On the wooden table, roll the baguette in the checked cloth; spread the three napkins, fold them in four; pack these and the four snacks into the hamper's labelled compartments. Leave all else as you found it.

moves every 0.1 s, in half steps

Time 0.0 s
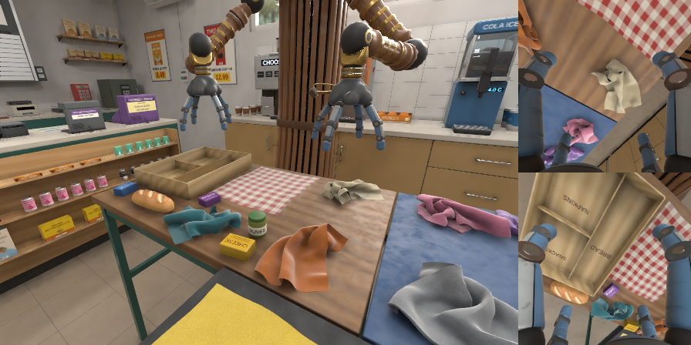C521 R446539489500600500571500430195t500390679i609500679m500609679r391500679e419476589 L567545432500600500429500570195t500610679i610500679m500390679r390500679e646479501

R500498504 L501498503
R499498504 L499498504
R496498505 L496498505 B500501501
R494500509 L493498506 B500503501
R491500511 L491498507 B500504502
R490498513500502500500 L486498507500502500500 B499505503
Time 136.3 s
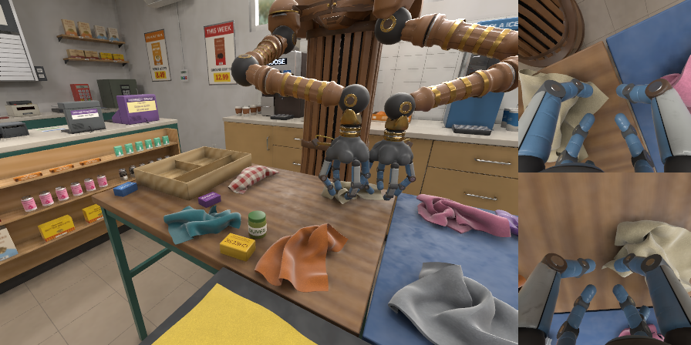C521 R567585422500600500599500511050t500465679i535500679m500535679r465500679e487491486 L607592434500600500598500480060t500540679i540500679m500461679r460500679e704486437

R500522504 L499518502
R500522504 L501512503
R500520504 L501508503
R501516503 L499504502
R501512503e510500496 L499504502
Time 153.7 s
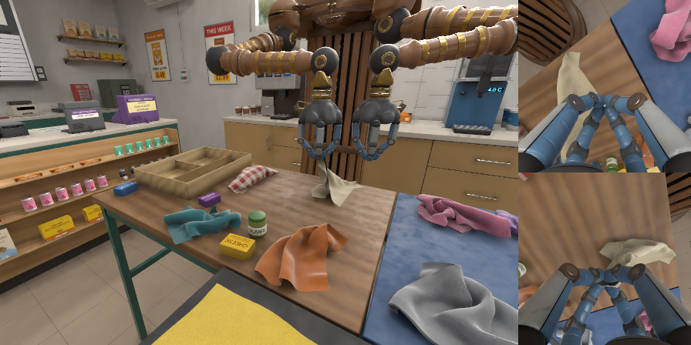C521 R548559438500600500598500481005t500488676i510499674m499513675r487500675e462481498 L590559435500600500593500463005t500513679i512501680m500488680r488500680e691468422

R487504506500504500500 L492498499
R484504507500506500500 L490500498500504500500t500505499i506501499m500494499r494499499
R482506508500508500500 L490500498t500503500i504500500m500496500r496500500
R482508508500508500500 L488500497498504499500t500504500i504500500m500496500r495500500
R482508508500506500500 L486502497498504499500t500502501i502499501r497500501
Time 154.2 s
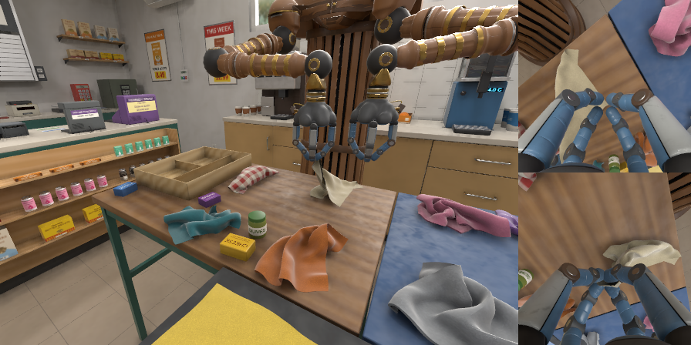C521 R543561439500600500597500475005t500488676i510499674m499513675r487500675e459482501 L588559433500600500592500460017t500518678i518502678m500482678r482499679e688469420

R482508508500506500500 L487504495500504500500t500503500i504499500m500496500r496500500
R480510507500508500500 L489504496500504500500t500502500
R480510507500508500500 L488502497500504500500t500504500i505499500m500496501r496501500
R482510508500508500500 L486504497499504502500
R484510509499508502500 L486504497499504502500t500505500i505500500m500495500r495500500
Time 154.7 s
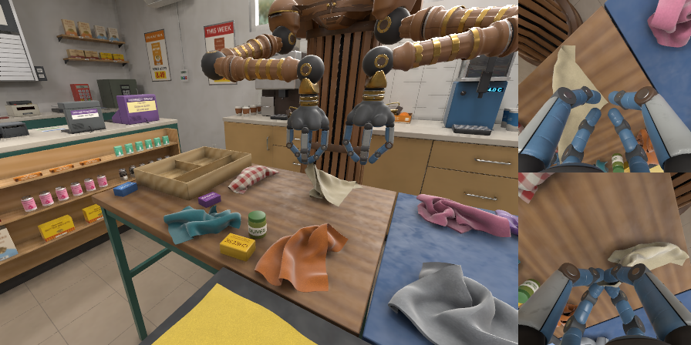C521 R538564441500600500595500469005t500488676i510499674m499513675r487500675e456484504 L584561431500600500590500457026t500523678i523500679m500477679r477500679e685469419

R484510509499508502500 L486504497500504500500t500503500i502500500m500497500r497500500
R484510509500508500500 L487506495500504500500t500504500i504500500m500495500r496500500
R484510509500506500500e492504510 L484506496498506499500r497500500
R484510509500506500500e492502510 L484506496t500505500i505500500m500495500r495500500
R484510509500508500500e491504511 L487506495500504500500
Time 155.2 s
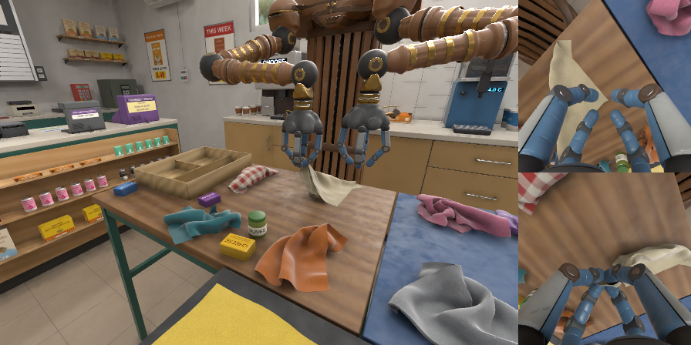C521 R534568442500600500593500462005t500488676i510499674m499513675r487500675e453486508 L580563429500600500588500453038t500529678i528500678m500472679r472500679e681471416

R484512509500508500500 L486508497t500504500i505500500m500495500r495500500
R486512509500508500500 L486508497499504502500t500503500r496500500
R486512507500508500500i489501493 L484510496t500505500i505500500m500495500r495500500
R486512507500506500500 L484514496498502499500i504500500m500496500r496500500
R486512509500506500500 L483516495498502499500t500504500i505500500m500495500r495500500
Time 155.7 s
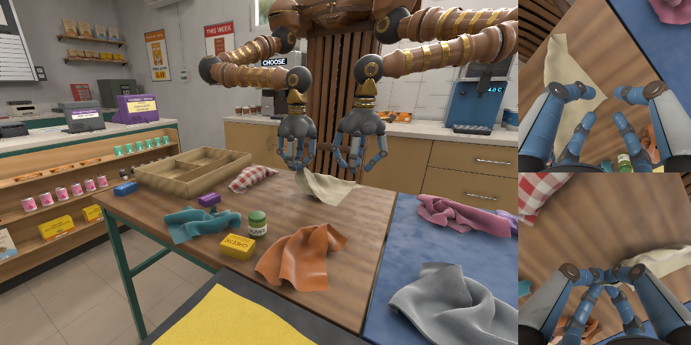C521 R530571444500600500590500456005t500488676i510499673m499513675r487500675e451488511 L576566428500600500587500450051t500536678i535500678m500465679r465500679e677473415

R486514509498506499500 L483516495500504500500t500503500i504500500m500496500r496500500
R488514508498506499500 L484518496t500505500i505500500m500495500r495500500
R488514508500506500500 L484520496500502500500i504500500m500496500r496500500
R488514508500506500500 L484520496500504500500t500505500i505500500m500495500r495500500
R488516508500506500500 L482522497i505500500m500496500r496500500
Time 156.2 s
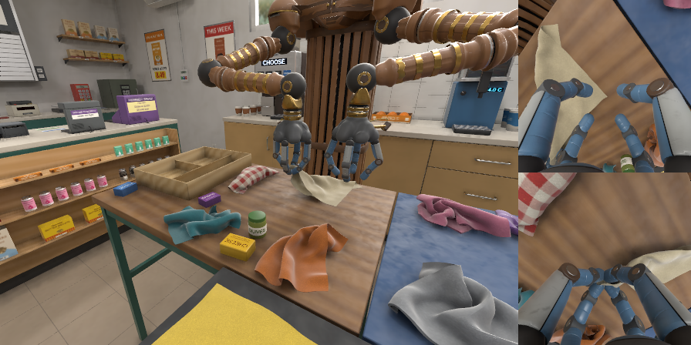C521 R526576446500600500587500450005t500488676i510499673m499513675r487500675e449491515 L572572426500600501585500447063t500542678i541500678m500459679r459500679e672476414

R488516508500506500500 L483524495497502501500t500505500i505500500m500495500r495500500
R488516508500506500500 L483524495497504501500i504500500m500496500r496500500
R488516508499506502500 L483522495t500505500i505500500m500495500r495500500
R490514509499504502500 L484520498500502500500
R493510506500504500500 L487518499m500497500r497500500
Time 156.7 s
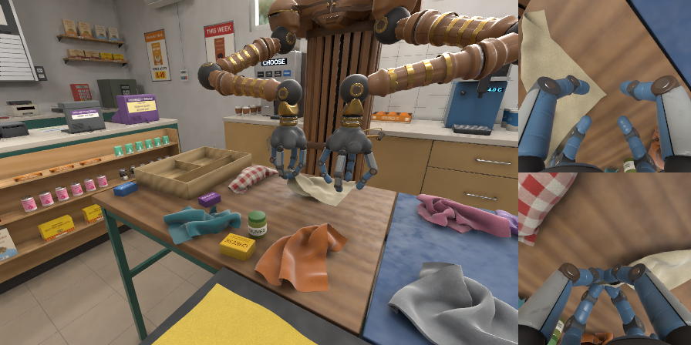C521 R523581447500600500584500446005t500488676i510499673m499513675r487500675e448494518 L567579424500600500584500445077t500549678i548500678m500452679r452500679e666481413

R496506505e497500501 L491512501
R497502503 L496504500e491500496
Le495494496
hold
hold
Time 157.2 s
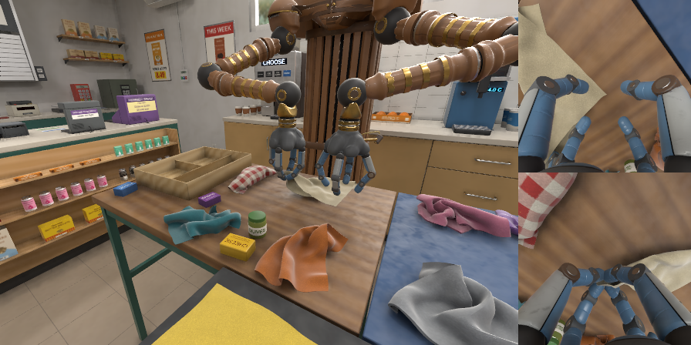C521 R523582447500600500583500445005t500488676i510499673m499513675r487500675e448494518 L566581423500600500583500445079t500549678i549500678m500451679r450500679e665481412

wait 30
L499500504
L499506504500502500500
L496514505
L491526505
L486536507500502500500
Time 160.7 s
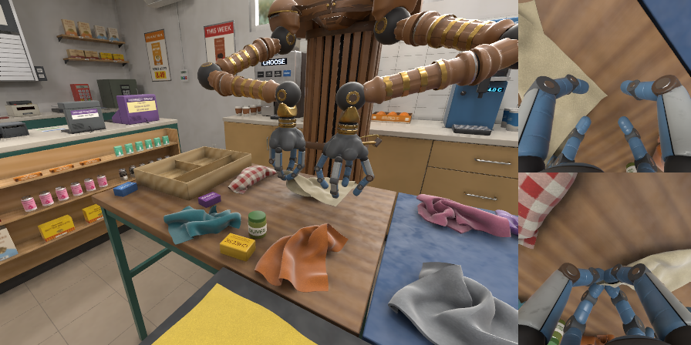C521 R523582447500600500583500445005t500488676i510499673m499513675r487500675e448494518 L565584424500600500583500444079t500549678i549500678m500451679r450500679e664483413

L486540509500504500500
L486540507
L491530505497502501500
L496522505
L499516504500502500500
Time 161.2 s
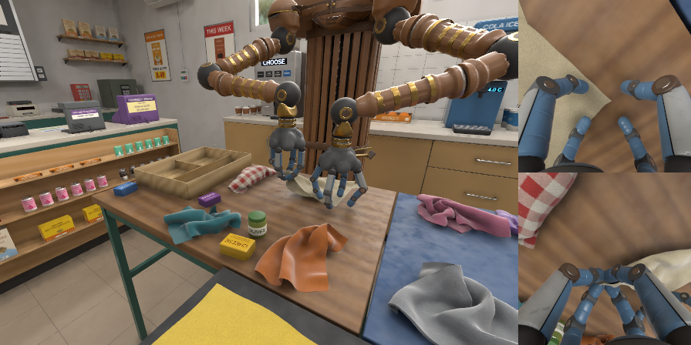C521 R523582447500600500583500445005t500488676i510499673m499513675r487500675e448494518 L562594425500600500582500442079t500549678i549500678m500451679r450500679e660489413

L499510504
L499506502
L499504502
Lm499499500
hold
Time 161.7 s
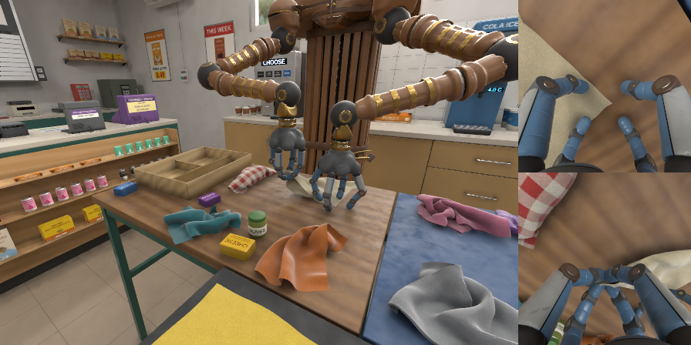C521 R523582447500600500583500445005t500488676i510499673m499513675r487500675e448494518 L562596425500600500581500442079t500549678i549500678m500451678r451500679e659490414

Li501499501
Lm499499501
hold
Lm499499501r499500501
hold
Lm499498501
Lt500498500i498500500m499501500r502500500
L500504504i496500499m500505499r505500499
L500504506t500496499i492500498m500508498r508500498
L501502509t500495499i491500498m500509498r510500498
L499502508t500496499i494500499m500506499r506500499
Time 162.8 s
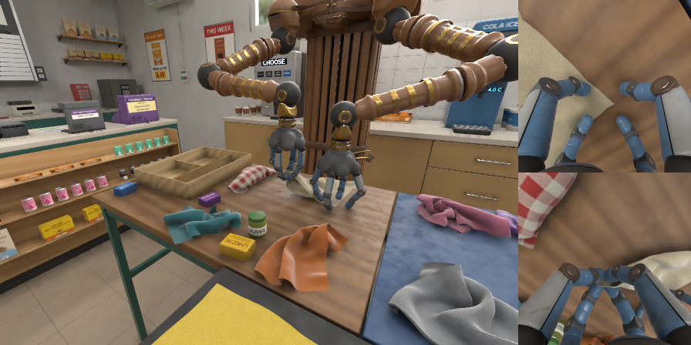C521 R523582447500600500583500445005t500488676i510499673m499513675r487500675e448494518 L562596425500600500581500442068t500545678i543500677m500457677r458500677e659491414

L499500508t500496499i495500499m500506499r505500499
L499500508t500497500m500503500r502500500
L500500506t500497499i496500499m500504499r504500499
L500500506t500498500i498500500m500501500r502500500
L499500508t500497500i497500500m500503500r503500500
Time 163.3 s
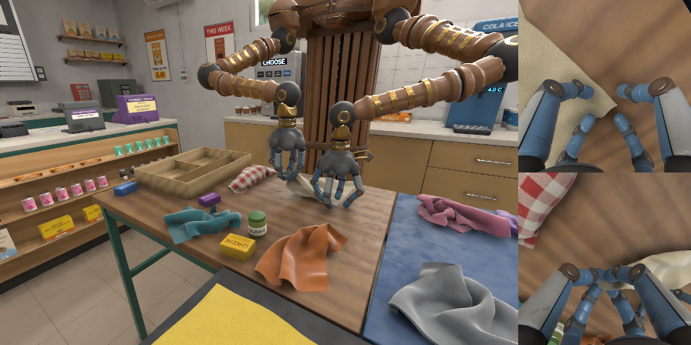C521 R523582447500600500583500445005t500488676i510499674m499513675r487500675e448494518 L562596427500600500581500442058t500541677i537500676m500463676r463500676e659491414

L499498508t500499500i499500500m500501500r501500500
L499498508t500497500i497500500m500503500r503500499
L497500507t500498500i499500500m500501500r501500500
Lt500498500i497500500m500503500r503500500
L500498506i499500500m500501500r501500500
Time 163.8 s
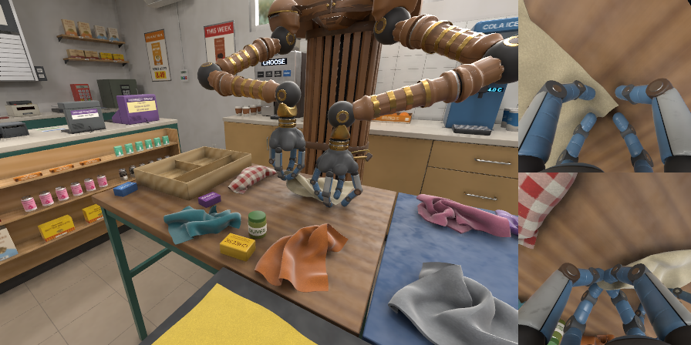C521 R523582447500600500583500445005t500488676i510499673m499513675r487500675e448494518 L561596428500600500581500442052t500537677i534500676m500466676r466500676e658491414

L499498508t500498500i497500500m500503500r503500500
L499500508i499500500m500501500r501500500
L499500508t500498500i497500500m500503500r503500500
L499498508i499500500m500501500r501500500
Lt500498500i497500499m500503499r503500499
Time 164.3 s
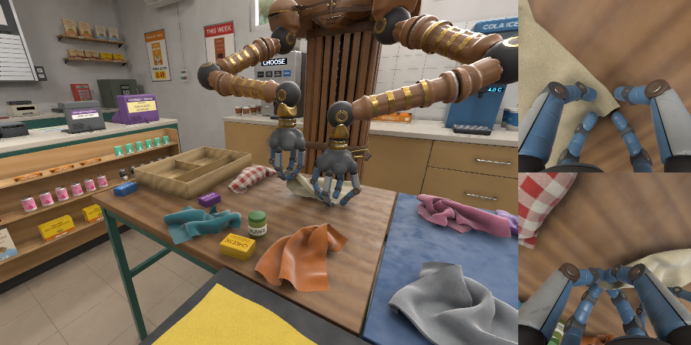C521 R523582447500600500583500445005t500488676i510499673m499513675r486500675e448494518 L561596429500600500581500442047t500535677i531500676m500469676r469500676e658492414

L500500506t500497500m500503499r503500499
Li497500499
Lt500498500i498500500m500502500r502500500
L499498502t500498500i498500500m500502500r502500500
Li498500500m500502500r502500500
Lt500498500i498500500m500502500r502500500
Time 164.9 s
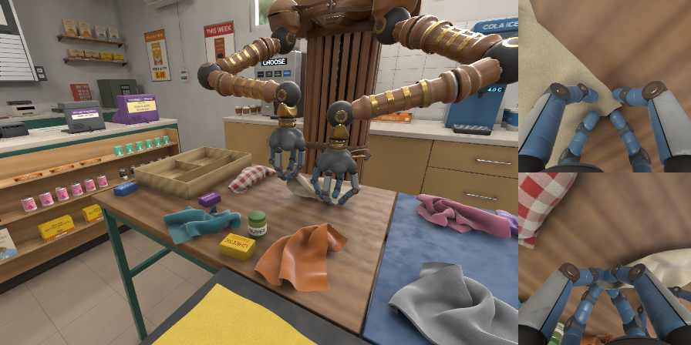C521 R523582447500600500583500445005t500488676i510499673m499513675r486500675e448494518 L561596430500600500581500442039t500531677i528500675m500473676r473500676e658492414

Lt500498500i498500500m500502500r502500500
Lt500499500m500501500r501500500
L500500506t500498500i498500500m500502500r502500500
L499500508t500499500m500501500r501500500
L499498508t500499502i502500503m500498503r499500503
Lt500494502i497500503m500504503r504500503
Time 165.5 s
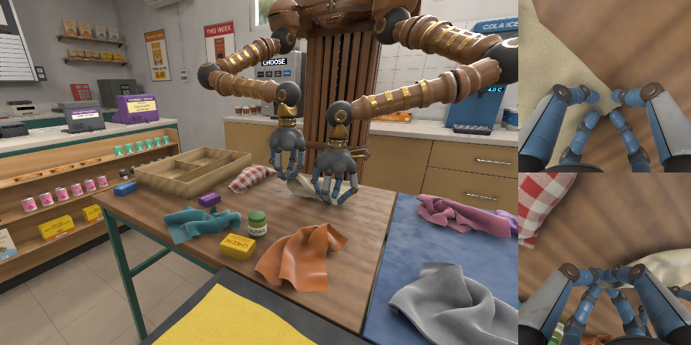C521 R523582447500600500583500445005t500488676i510499673m499513675r486500675e448494518 L561596431500600500581500442035t500528677i526500676m500474676r474500676e658492414

L498500506t500492502i494500503m500507503r507500503
L499502508t500490501i491500501m500509501r506500501
Lt500497499i495500498m500504499r505500498
L501504503t500494497i490499495m501509496r511500495
Lt500494497i490500495m501509496r511500495
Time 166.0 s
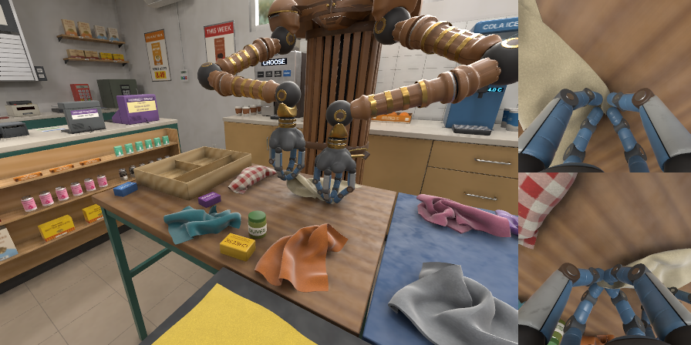C521 R523582447500600500583500445005t500488676i510499673m499513675r486500675e448494518 L561596431500600500581500442016t500519678i518500677m500483677r483500677e658492414

hold
Li496500499m500504498
hold
hold
Li496500498
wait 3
R500496504 L501496503e495492496
